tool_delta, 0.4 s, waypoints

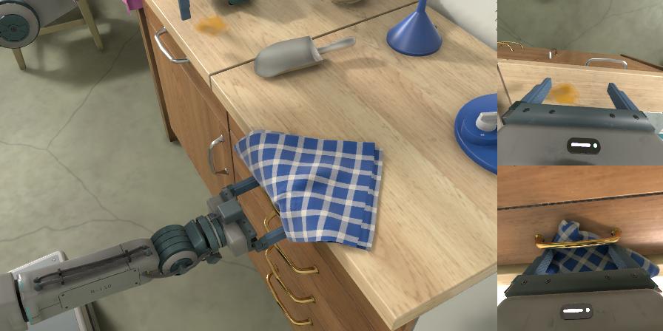R 20 715 547, 89 -3 46, -46 0 89, 110. L -192 569 1001, 0 100 0, -46 0 89, 110. Camera 1452, -4 75 66, 100 5 0

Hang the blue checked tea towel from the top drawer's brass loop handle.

R513499469500501500500 L500500500500500500500
